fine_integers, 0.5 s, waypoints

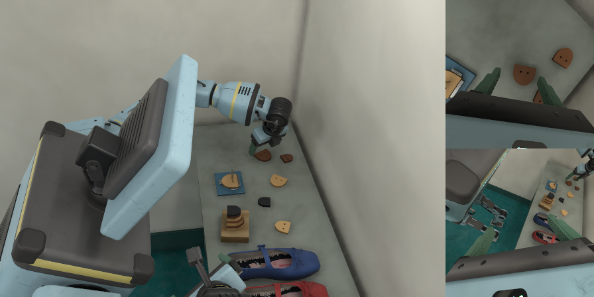R 308 -168 1060, -13 74 -66, 84 44 32, 110. L 589 446 831, -12 32 -94, 93 37 0, 78. Base. Camera 281 -626 1800, 12 74 -66, 99 -16 0
30824,-16833,106037,-11387,-22035,-8853,11000,58922,44575,83143,-15886,-23516,-2887,7769,0,0,0

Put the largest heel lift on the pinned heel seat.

30854,-16816,106019,-11388,-22033,-8849,11000,59733,46436,83197,-15565,-23705,-2830,7769,-7,4,-1
